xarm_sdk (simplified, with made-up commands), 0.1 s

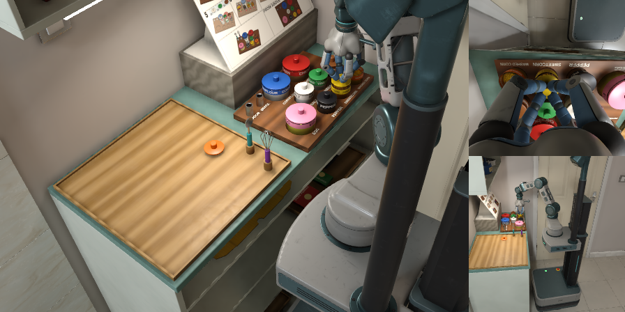R 341 -449 908, 0 0 -100, 71 70 0, 11, tips 0 -15 156, 15 0 156, 0 15 156, -16 0 156. Base. Camera -188 668 1838, 46 -53 -72, -80 -60 -7
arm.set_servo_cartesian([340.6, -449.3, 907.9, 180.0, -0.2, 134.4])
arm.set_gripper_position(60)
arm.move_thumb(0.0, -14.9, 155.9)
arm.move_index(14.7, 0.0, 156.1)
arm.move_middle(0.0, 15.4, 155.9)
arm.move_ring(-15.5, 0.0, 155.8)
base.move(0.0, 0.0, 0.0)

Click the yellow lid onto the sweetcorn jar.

arm.set_servo_cartesian([340.6, -449.3, 898.8, 180.0, -0.2, 134.4])
arm.set_gripper_position(0)
arm.move_thumb(0.0, 2.2, 145.9)
arm.move_index(-12.3, 0.0, 139.0)
arm.move_middle(0.0, -11.6, 138.9)
arm.move_ring(11.5, 0.0, 138.8)
base.move(-0.1, 0.0, 0.0)
